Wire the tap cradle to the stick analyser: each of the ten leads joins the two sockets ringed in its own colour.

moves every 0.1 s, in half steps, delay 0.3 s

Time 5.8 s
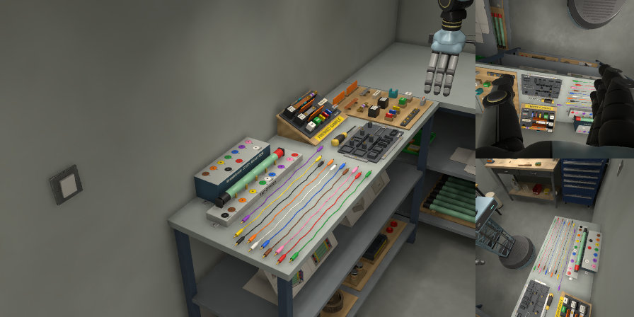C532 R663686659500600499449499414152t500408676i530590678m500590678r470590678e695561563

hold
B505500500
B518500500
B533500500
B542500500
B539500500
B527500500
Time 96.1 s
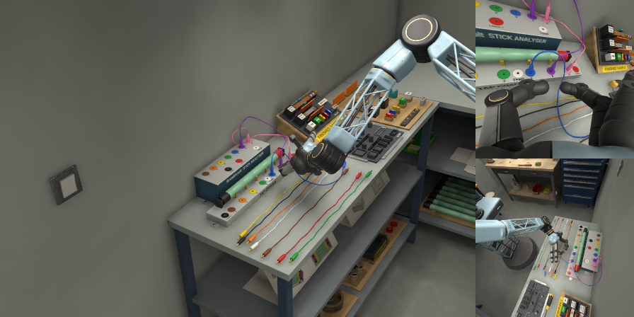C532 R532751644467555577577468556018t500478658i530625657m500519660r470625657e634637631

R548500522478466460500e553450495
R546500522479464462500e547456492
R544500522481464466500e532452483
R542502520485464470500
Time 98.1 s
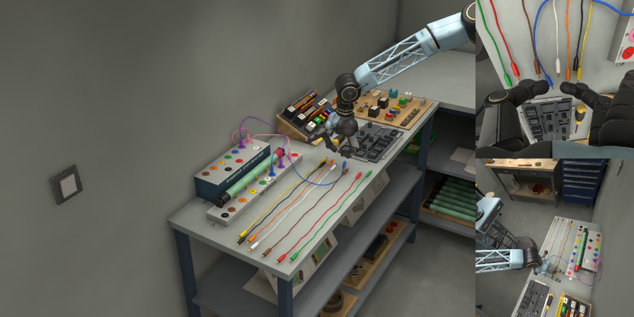C532 R577758664493600507424491564018t500478658i530625657m500519660r470625657e683634642

R508518505
hold
hold
R500500500
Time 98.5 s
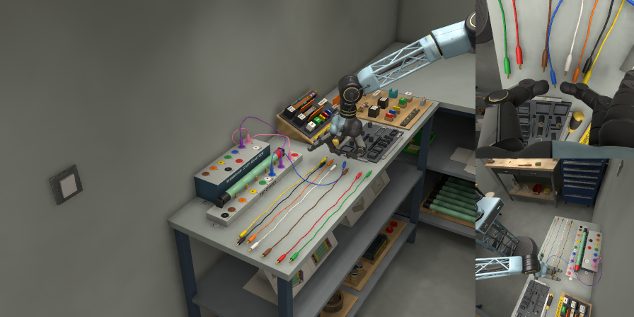C532 R582762666495600502413495550018t500478658i530625657m500519660r470625657e686640645

hold
hold
hold
R500512500500498500500
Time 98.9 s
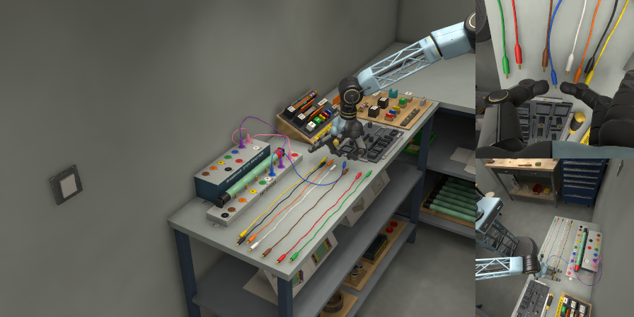C532 R582764666496600503413495550018t500478658i530625657m500519660r470625657e686641645

R500526502500494500500
R500538502500492500500
R500540502500494500500
R500534500500496500500
R500528500
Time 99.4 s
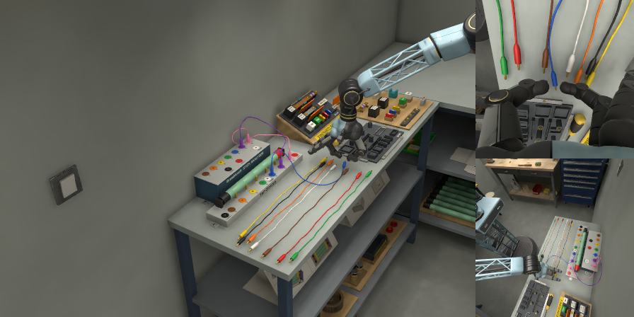C532 R582766667496600503412495548018t500478658i530625657m500519660r470625657e686643645

R500516500
R500508500
hold
hold
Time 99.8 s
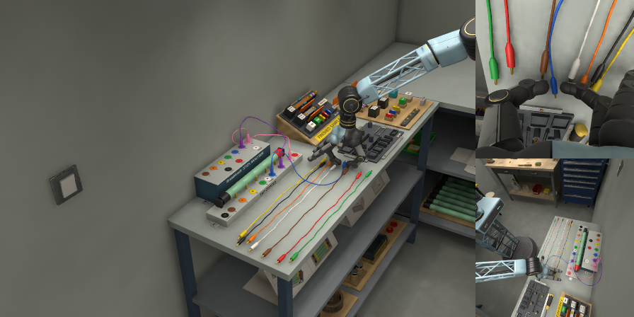C532 R582773667496600502411495545018t500478658i530625657m500519660r470625657e684647647

hold
R500498500t500504499m500497500
R500494500t500505499m500495500
Rt500505500
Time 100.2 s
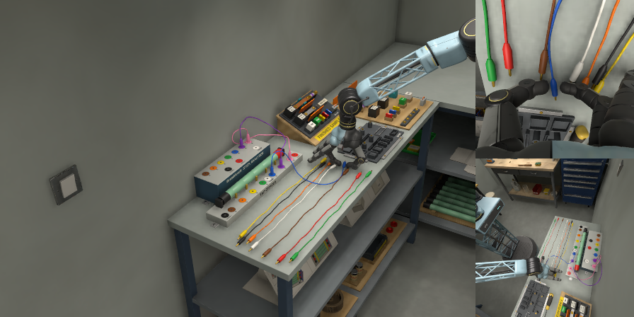C532 R582774667496600502411495545018t500478658i530625657m500519660r470625657e684648647

Rt500504500m500495500
Rt500503500m500495500
Rt500504500m500495500
Rt500501500m500499500
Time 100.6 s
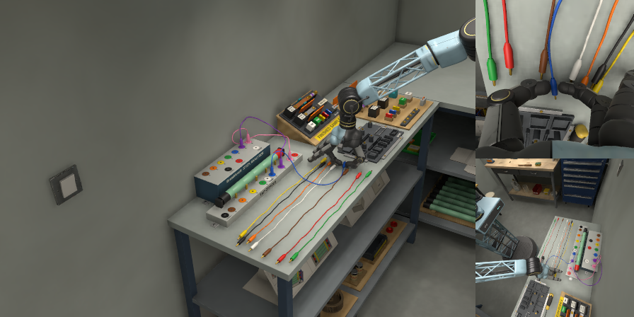C532 R582774667496600503411495545010t500482658i530625657m500515660r470625657e684647647

R500498498t500505496i500498501m500490494r500497503
R500492500t500512492i500495504m500480487r500493506
R500480500t500517488i500493506m500473480
R500464500i500492506r500492506
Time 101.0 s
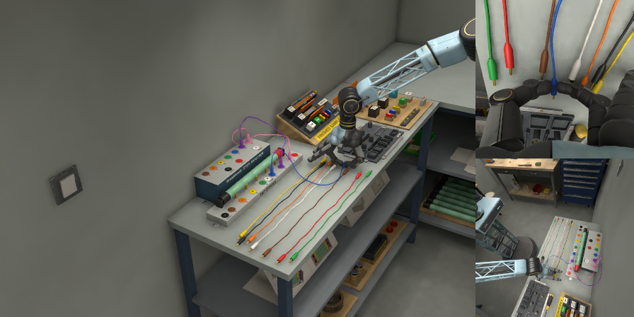C532 R582774667496600503411495545004t500484659i530625657m500512661r470625657e684647647

R498454498t500519487i500492506m500472480r500492506
R498466500i500492506r500492506
R500486500i500492505r500492505
Ri500492505r500492505
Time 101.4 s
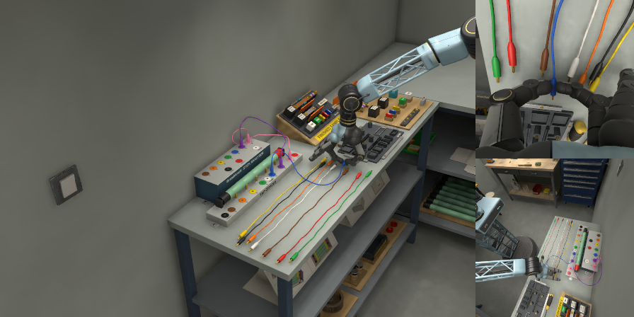C532 R582770667496600503411495545003t500484658i530618663m500511660r470617663e685645646

Ri500492505m500471479r500492505
R500496500500502502500i500492505r500492505
R499472506504508504500
R499440516509516509500
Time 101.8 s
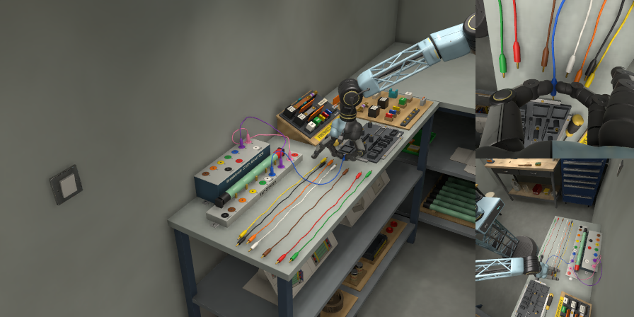C532 R582766667496600503411495545003t500485658i530607670m500511660r470607670e686642645

R491406531515526515500
R486390545518536522500
R479382556520542528500
R472384560521544530500
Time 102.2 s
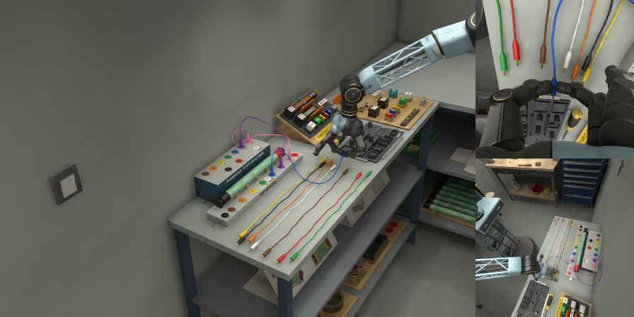C532 R582760669493600506414491550003t500485658i530600675m500511661r470600675e688638644

R462388561519544532500e511438469
R452394564517542534500e502450474
R440398561517540536500e490458477
R429404556517538538500
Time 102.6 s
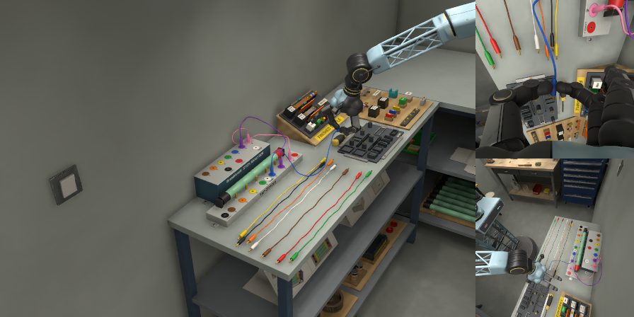C532 R578737679479595523434470569003t500485658i530599675m500511661r470599675e693622637

R409416546514536539500
R398430541512536541500
R389452524510532543500e436504502
R385470510510530541500e435524512
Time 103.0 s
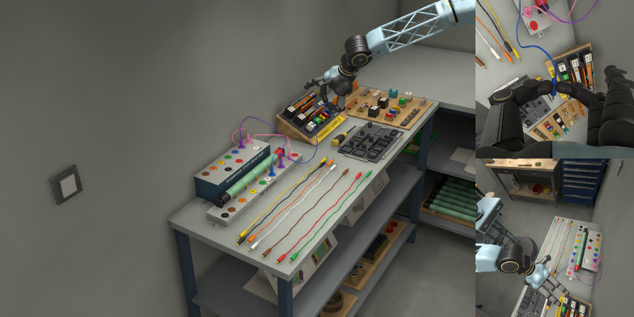C532 R566716692467585540466449579003t500485658i530599675m500511661r470599675e691613632

R386490496510526541500e434544520
R389508484508524541500e435560526
R390520474508522541500e435580532
R389530466508522543500e432604538
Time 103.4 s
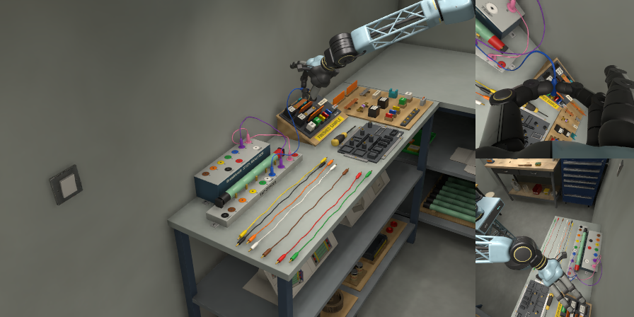C532 R544704698456571555502440580003t500485658i530599675m500511661r470599675e679613632

R389542460508522547500e426624537
R394554454506520549500e427634531
R398558449506516549500e426642523
R406562447506514547500e422646513
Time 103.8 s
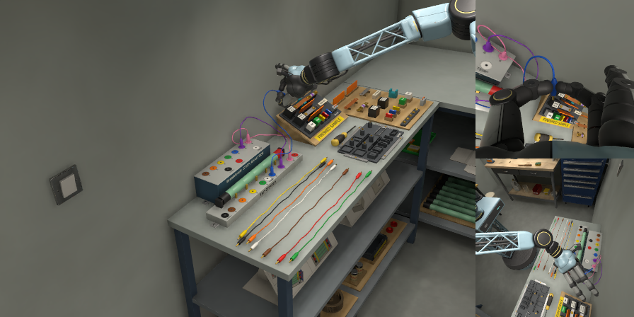C532 R522706694448555565532441575003t500485658i530599675m500511661r470599675e666628638

R411566446504514547500
R417570444504512547500
R421574443504508549500
R427578443504506549500e430646472
